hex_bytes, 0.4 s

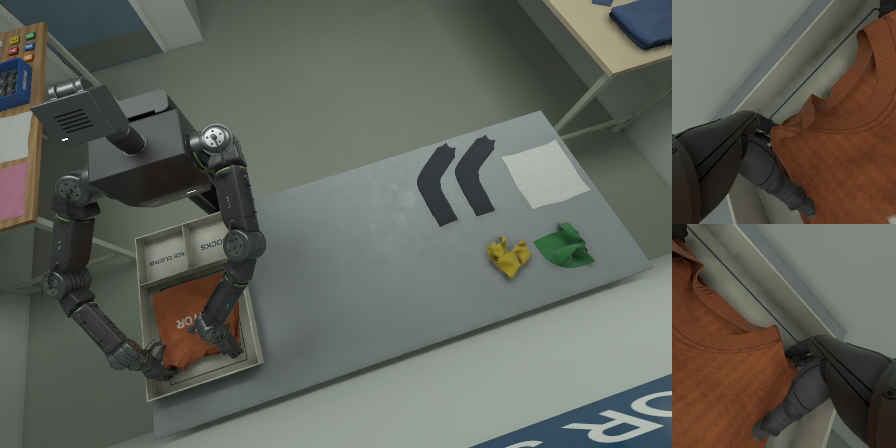R -686 1153 -77, -12 95 30, 35 32 -88, 81, tips 13 -13 102, 18 91 103, 4 91 104, -11 91 102, -24 87 86. L -464 1153 -6, -7 95 31, -22 -32 92, 81, tips 12 13 102, 17 -89 104, 4 -91 104, -11 -90 102, -24 -88 85. Base. Camera 1187, -6 93 35, 100 7 0

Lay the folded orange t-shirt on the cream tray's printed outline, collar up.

7FB8007F36F58008010008008008008008008008027D38178008008008008008007FF7F77F490F8048030008008008008008008007F481C80E800800800800800800800800800
